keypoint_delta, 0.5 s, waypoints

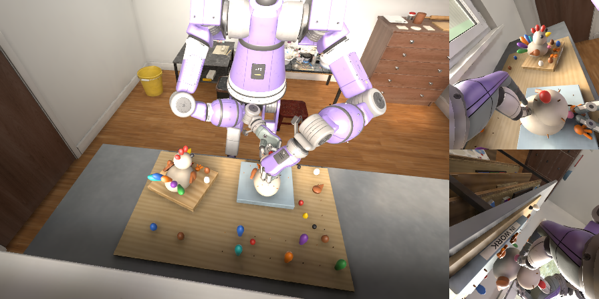R 167 651 578, -22 11 -97, 96 19 -20, 0, tips 16 37 124, 17 52 126, 6 44 74, -10 40 66. L 149 608 468, 2 99 12, 93 -6 37, 0, tips 16 -35 125, 16 -58 126, 6 -44 75, -10 -40 66. Base. Camera 728, 0 72 70, 100 0 0

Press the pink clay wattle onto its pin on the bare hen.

R500501494t500509498i500493497m500500498r500500498 L500509501505499502497500498t499500499i500500500m500501499r500500500 B500500500
